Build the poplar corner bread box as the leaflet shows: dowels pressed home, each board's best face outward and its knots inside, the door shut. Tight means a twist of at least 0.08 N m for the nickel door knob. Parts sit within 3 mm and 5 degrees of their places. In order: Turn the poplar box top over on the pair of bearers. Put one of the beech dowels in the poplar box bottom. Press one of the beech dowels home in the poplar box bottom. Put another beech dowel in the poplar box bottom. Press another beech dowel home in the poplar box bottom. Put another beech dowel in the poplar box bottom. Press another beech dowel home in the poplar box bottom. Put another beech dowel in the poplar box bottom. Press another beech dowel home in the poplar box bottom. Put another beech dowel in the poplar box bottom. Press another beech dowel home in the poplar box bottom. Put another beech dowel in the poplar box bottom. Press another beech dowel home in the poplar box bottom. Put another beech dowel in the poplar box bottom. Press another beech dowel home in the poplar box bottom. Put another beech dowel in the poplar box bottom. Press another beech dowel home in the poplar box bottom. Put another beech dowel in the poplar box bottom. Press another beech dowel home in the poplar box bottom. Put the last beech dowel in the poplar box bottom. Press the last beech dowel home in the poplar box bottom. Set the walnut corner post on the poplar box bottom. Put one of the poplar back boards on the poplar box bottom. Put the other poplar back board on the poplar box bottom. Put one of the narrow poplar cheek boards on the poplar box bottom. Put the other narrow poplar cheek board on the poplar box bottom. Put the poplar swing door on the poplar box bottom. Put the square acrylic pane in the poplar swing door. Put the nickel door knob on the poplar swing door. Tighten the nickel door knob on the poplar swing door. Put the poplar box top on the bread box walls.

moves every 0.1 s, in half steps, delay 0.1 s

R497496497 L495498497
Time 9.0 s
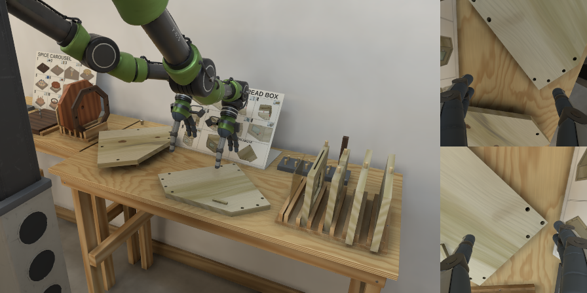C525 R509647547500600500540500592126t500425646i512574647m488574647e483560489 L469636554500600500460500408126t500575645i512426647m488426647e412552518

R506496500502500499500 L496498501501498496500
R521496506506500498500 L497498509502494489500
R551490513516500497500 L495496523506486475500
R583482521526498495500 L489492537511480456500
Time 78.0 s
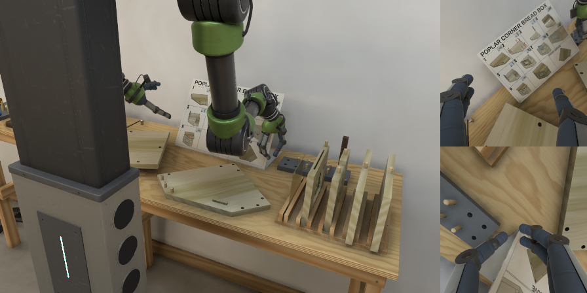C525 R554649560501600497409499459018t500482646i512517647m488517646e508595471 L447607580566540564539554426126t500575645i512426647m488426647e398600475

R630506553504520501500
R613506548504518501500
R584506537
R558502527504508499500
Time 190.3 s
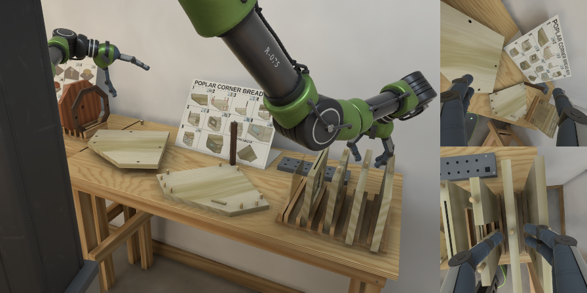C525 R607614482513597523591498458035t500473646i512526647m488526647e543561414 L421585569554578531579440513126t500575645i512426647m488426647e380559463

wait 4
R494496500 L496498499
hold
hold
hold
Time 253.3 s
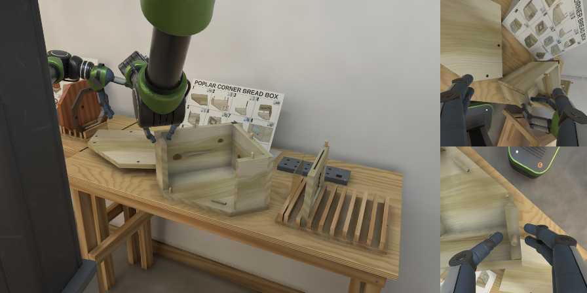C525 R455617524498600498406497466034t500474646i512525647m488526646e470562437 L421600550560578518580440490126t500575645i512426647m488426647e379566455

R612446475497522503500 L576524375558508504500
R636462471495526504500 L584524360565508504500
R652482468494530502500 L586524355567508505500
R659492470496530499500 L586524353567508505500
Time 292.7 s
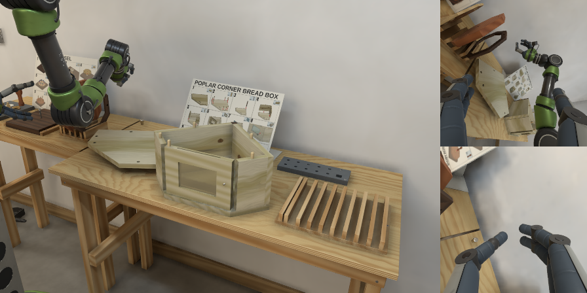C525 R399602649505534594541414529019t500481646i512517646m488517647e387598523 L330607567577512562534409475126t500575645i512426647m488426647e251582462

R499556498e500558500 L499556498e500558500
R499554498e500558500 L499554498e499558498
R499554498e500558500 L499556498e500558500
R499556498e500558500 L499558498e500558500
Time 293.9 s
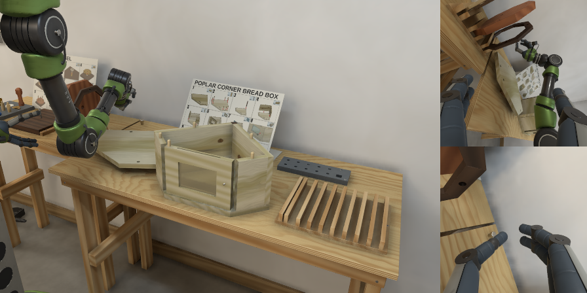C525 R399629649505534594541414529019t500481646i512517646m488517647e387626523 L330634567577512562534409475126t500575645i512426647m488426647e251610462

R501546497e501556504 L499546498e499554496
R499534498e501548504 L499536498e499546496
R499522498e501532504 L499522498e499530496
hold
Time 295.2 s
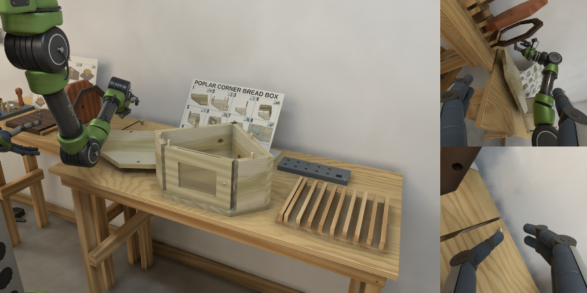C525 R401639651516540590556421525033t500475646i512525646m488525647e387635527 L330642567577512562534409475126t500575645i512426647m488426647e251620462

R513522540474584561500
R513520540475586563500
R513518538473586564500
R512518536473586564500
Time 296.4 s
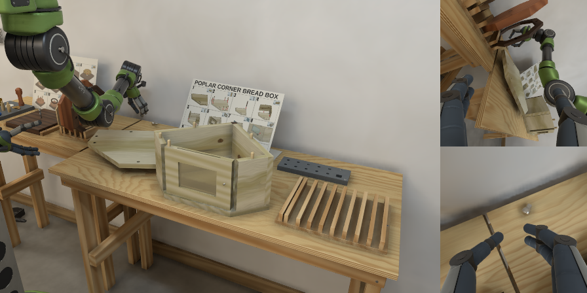C525 R406650668524596515569494428033t500474646i512525646m488525647e392613563 L330642567577512562534409475126t500575645i512426647m488426647e251620462

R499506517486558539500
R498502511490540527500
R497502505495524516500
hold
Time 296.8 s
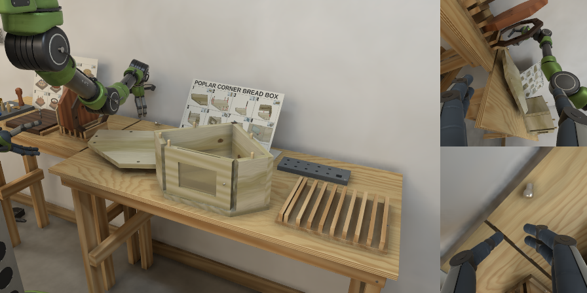C525 R406652671503600501541500409033t500474646i512525646m488525647e395604570 L330643567577512562534409475126t500575645i512426647m488426647e251620462

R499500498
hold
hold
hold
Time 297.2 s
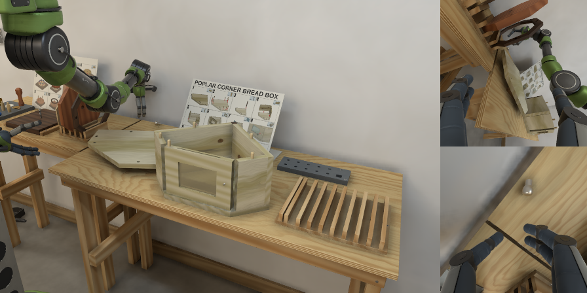C525 R406652672500600500536500407033t500474646i512525646m488525647e396603571 L330643567577512562534409475126t500575645i512426647m488426647e251620462

hold
R510488492499500503500 L503490497502506493500
R522472484496500506500 L509474495502514487500
R544446473492502513500 L513448487500524475500
R563422462490504520500 L515426476497530467500
R578404450488506527500 L510412461494526468500
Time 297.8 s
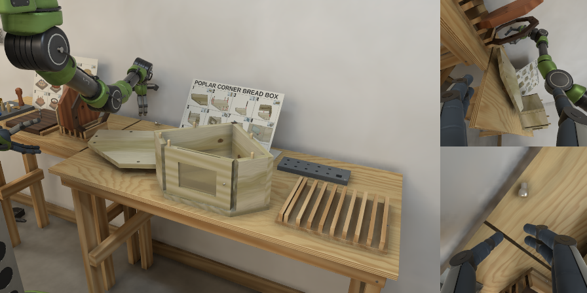C525 R408649670497600498536500407033t500474646i512525646m488525647e398603570 L331639566581507558527408473126t500575645i512426647m488426647e253621462

R586392442489506529500 L502412451489520474500
R587388433489508529500 L496428451489510485500
R588386428491508528500 L491450461489504493500
R586386424492508528500 L492470475
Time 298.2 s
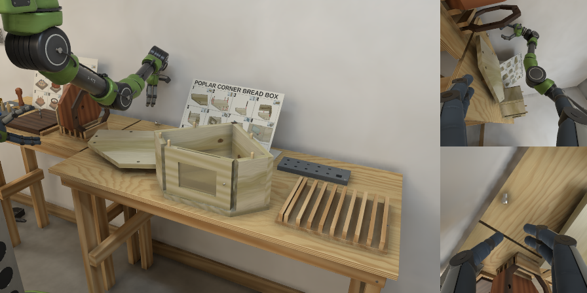C525 R421633662482598493533499406033t500474646i512525646m488525647e408600570 L332626560588497547510404476126t500575645i512426647m488426647e250619461

R586388424494508527500
R586388423494508527500 L498494494
R584390423496508525500
R576398426495506523500
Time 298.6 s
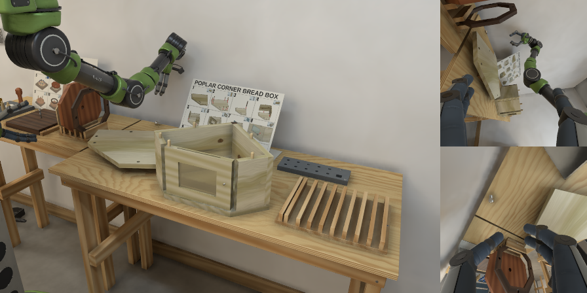C525 R435613649465593491528501404033t500474646i512525646m488525647e422595567 L331622557588498547509403479126t500575645i512426647m488426647e248616458

R567408435498506520500
R549430450497504516500
R534450463498504511500
R518472479
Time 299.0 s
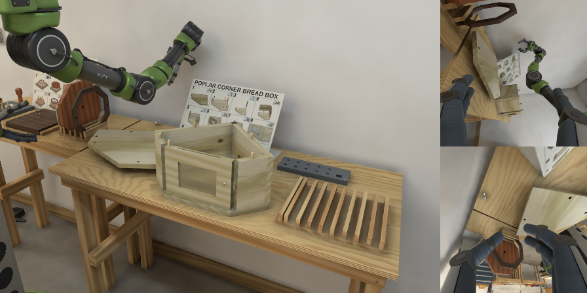C525 R446600639456589492524503403033t500474646i512525646m488525647e430590564 L331622557588498547509403478126t500575645i512426647m488426647e247616458

hold
hold
hold
hold
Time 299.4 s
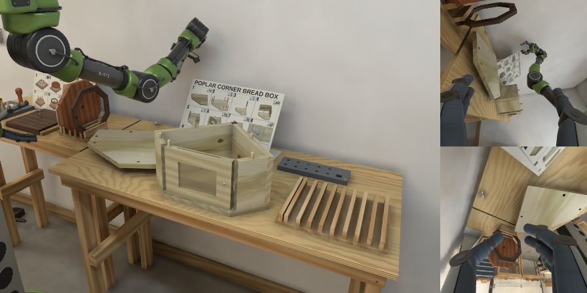C525 R447597637454588491524503403033t500474646i512525646m488525647e432589564 L331622557588498547509403478126t500575645i512426647m488426647e247616458

hold
hold
R495498497 L497500497
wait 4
R497498499 B500498497
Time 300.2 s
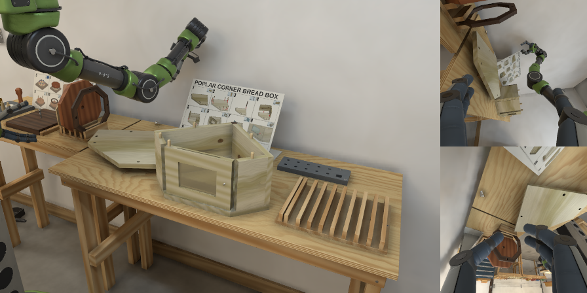C525 R447597637454588491524503403033t500474646i512525646m488525647e431589564 L331622556588498547509403478126t500575645i512426647m488426647e248616458

B501490487
B501478473
B500466460
B499456449
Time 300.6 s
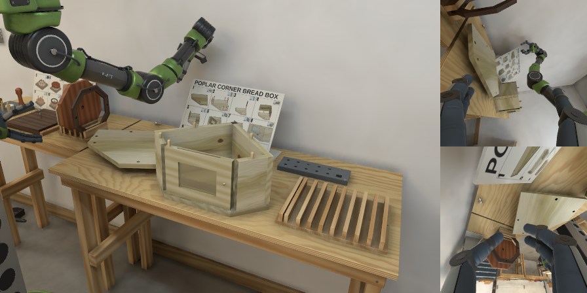C525 R459597630454589493518502402033t500474646i512525646m488525647e438589559 L339623556591497542507403478126t500575645i512426647m488426647e251616460

B498448439
B498443432
B497440429
B497440428
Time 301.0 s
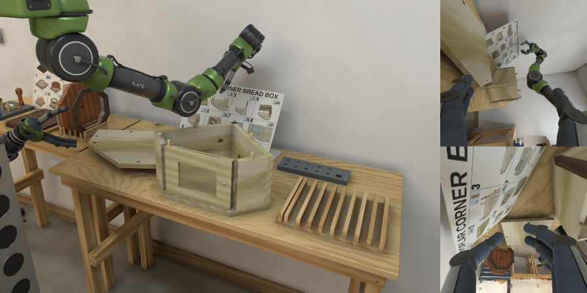C525 R507598596453588502500502400033t500474646i512525646m488525647e470589533 L376622545597498525504403477126t500575645i512426647m488426647e268616468

B497442430
B498447436
B499454444
B500463454
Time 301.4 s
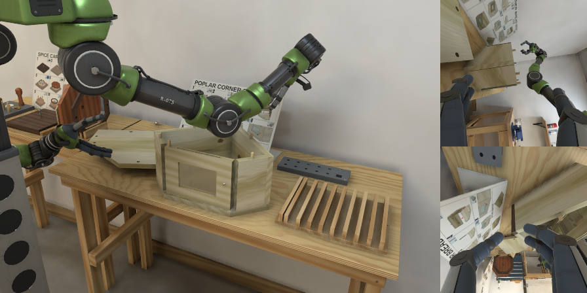C525 R549598550454588512480503402033t500474646i512525646m488525647e501590495 L410622527600498505499403476126t500575645i512426647m488426647e289616474

B500473467
B500484481
hold
hold
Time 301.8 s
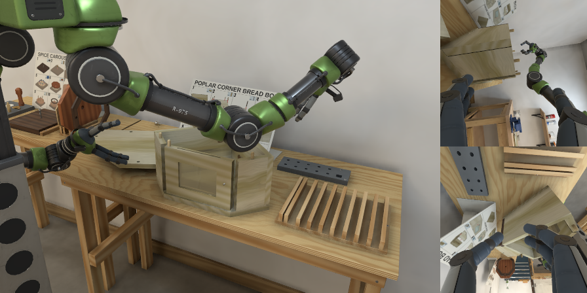C525 R564598529455588516471503404033t500474646i512525646m488525647e513590475 L423622517600498496497403477126t500575645i512426647m488426647e301616474

hold
hold
hold
hold
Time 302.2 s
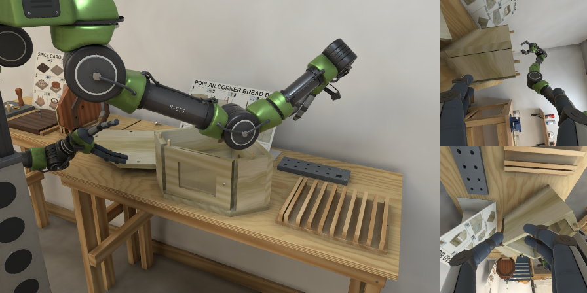C525 R563597530456588515471502404033t500474646i512525646m488525647e513589474 L422622519600498496497403477126t500575645i512426647m488426647e301616475

hold
hold
hold
hold
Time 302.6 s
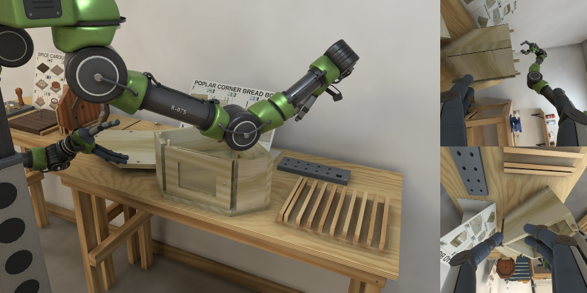C525 R563598530456588516471503404033t500474646i512525646m488525647e513589474 L423622518600498496497403477126t500575645i512426647m488426647e301616475

hold
hold
L508498510509498497500t500497500i500503500m500503500
L522496527523496494500t500489500i500511500m500511500
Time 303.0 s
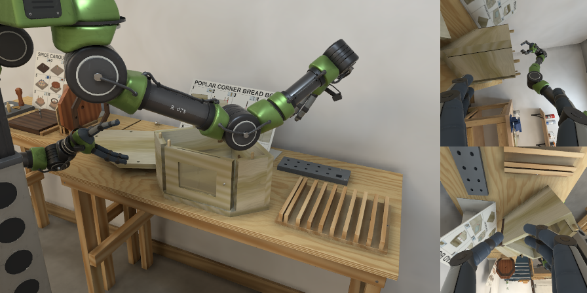C525 R563598530456588516471503404033t500474646i512525646m488525647e513589474 L423622518600498496497403477126t500575645i512426647m488426647e301616475

L544492555547492488500t500488500i500512500m500512500
L563490580566490484500t500489500i500511500m500511500
L573488604585488482500t500489500i500511500m500511500
L576488620595488483500t500489500i500511500m500511500
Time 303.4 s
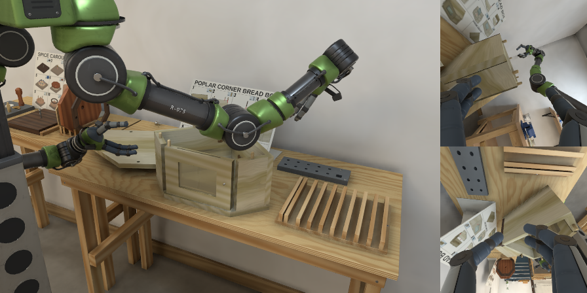C525 R563597530456588516471503404033t500474646i512525646m488525647e513589474 L430621527600492499492412453105t500562646i512440647m488440647e311623476

L567490629601488485500t500489500i500511500m500511500
L558494635604488488500t500489500i500511500m500511500
L544500637605486492500t500489500i500511500m500511500
L534504638604484497500t500489500i500511500m500511500
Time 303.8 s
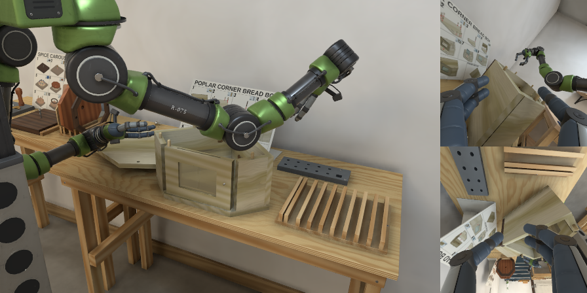C525 R563598530456588516471503404033t500474646i512525646m488525647e513590474 L441620547598483499490450414077t500548646i512453647m488453647e334636490

L522508640603484499500t500489500i500512500m500512500
L513510639604484501500t500489500i500512500m500512500
L507514639604486503500t500488500i500512500m500512500
L502516639605488505500t500488500i500512500m500512500
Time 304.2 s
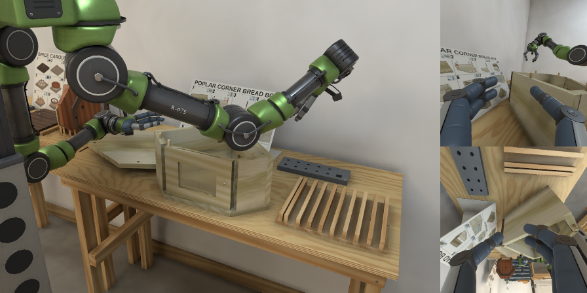C525 R563598530456588516471503404033t500474646i512525646m488525647e513590474 L445621568598482497498505400051t500535646i512467647m488467647e350640509

L499518640604490507500t500495499i500504499m500504499
L496518639602494510500t500483494i500514496m500514496
L494520639604500514500t500496499i500503499m500503499
L492520638603504518500t500486495i500511497m500511497
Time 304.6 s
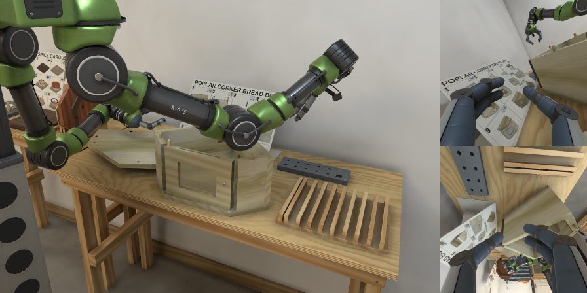C525 R563598530456588516471503404033t500474646i512525646m488525647e513590474 L446625590599487493502558419024t500520643i512479645m488479645e358639528

L491522636601512525500t500504503i500498502m500498502
L488524635599516530500t500495499i500505499m500505499
L483526632596524535500t500507503i500496502m500496502
L480528629592530541500
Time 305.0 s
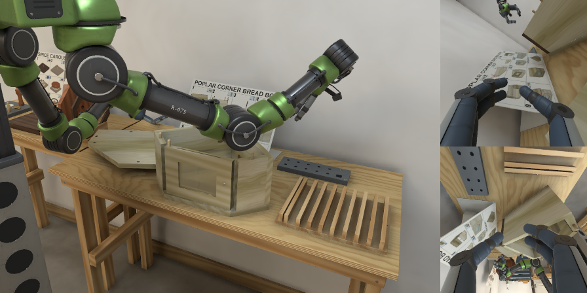C525 R563598530456588516471503404033t500474646i512525646m488525647e513590474 L445629612599505484489592461017t500517644i512482645m488482645e363633547

L475532627587536547500
L471534622583540552500
L468538618579542558500
L467540615574544564500
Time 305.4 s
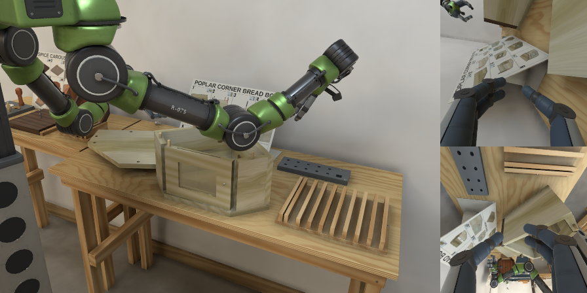C525 R563598530456588516471503404033t500474646i512525646m488525647e513590474 L442635632589538475464593511026t500522645i512479646m488479646e369624564

L467544610571544567500
L468546606569544567500
L469548603568546570500
L470550599566546571500
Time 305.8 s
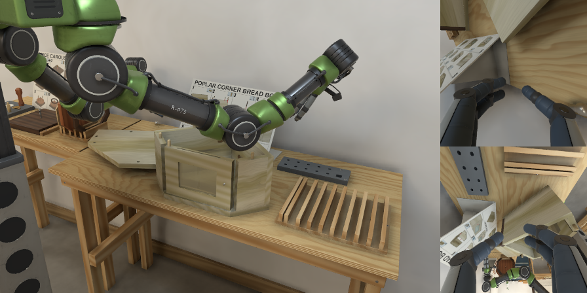C525 R563598530456588516471503404033t500474646i512525646m488525647e513590474 L436643650564574478445564553027t500523645i512479646m488479646e376613574

L474546591562544566500
L477542577553538558500
L484532558543530545500
L488524540530520532500
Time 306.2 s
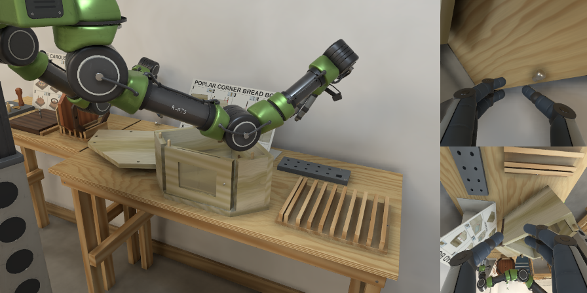C525 R563598530456588516471503404033t500474646i512525646m488525647e513590474 L431651665531595494445523581027t500523645i512479646m488479646e384607577

L492514522519512519500
hold
hold
hold
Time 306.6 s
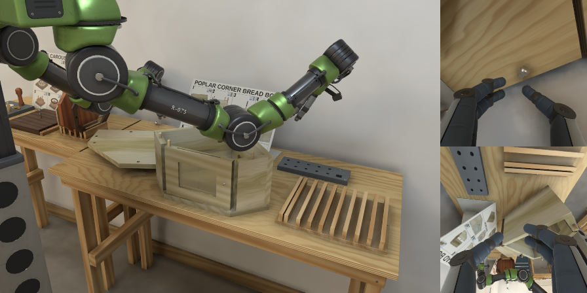C525 R563598530456588516471503404033t500474646i512525646m488525647e513590474 L430653669520598502449508586027t500523645i512479646m488479646e386606577

L499500498
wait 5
L499498496
hold
hold
hold
L498502501
L497506503
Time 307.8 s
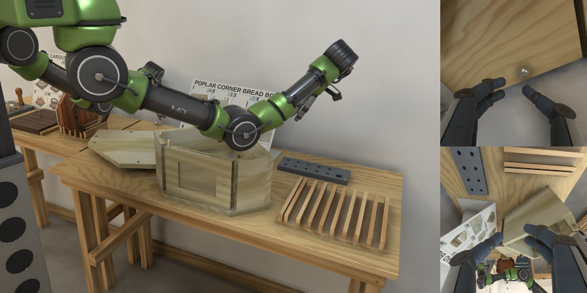C525 R563598530456588516471503404033t500474646i512525646m488525647e513590474 L430653669520598503449508586027t500523645i512479646m488479646e386607576

L494516508500502500500
L493524511
L493528511
L492532509
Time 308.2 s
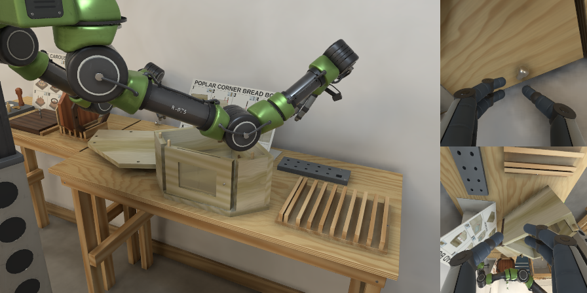C525 R563598530456588516471503404033t500474646i512525646m488525647e513590474 L430655670520598503450508586027t500523645i512479646m488479646e386606577

L494532506
L496530501
L498524501
L497518499
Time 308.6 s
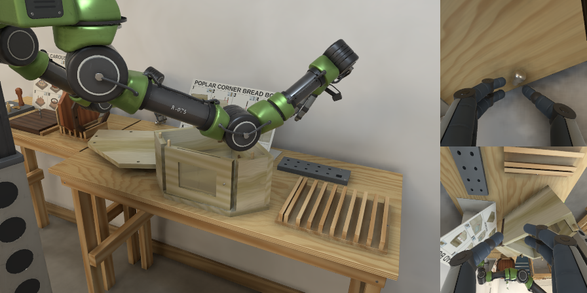C525 R563598530456588516471503404033t500474646i512525646m488525647e513590474 L429661671520598502450508586027t500523645i512479646m488479646e386605578

L497512499
hold
hold
Lt500496500i500504500m500504500
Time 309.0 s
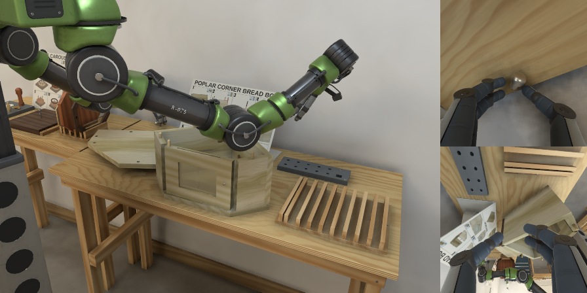C525 R563597530456588516471503404033t500474646i512525646m488525647e513590474 L429663671520598503450508586026t500522645i512479646m488479646e386605578

Li500505500m500505500
Lt500496500
Lt500496500i500505500m500505500
Lt500496500i500505500m500505500
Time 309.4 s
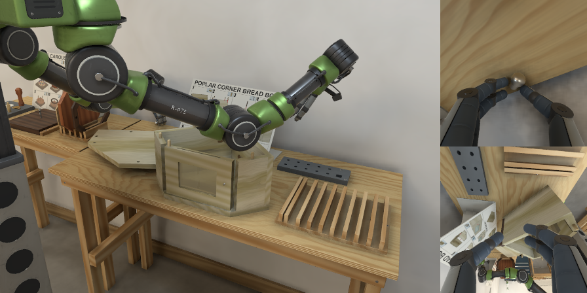C525 R563598530456588516471503404033t500474646i512525646m488525647e513590474 L429663671520598503450508586018t500519645i512483646m488483646e386605578

Lt500496500i500505500m500505500
Lt500496500i500505500m500505500
Lt500496500i500505500m500505500
Lt500496500i500505500m500505500
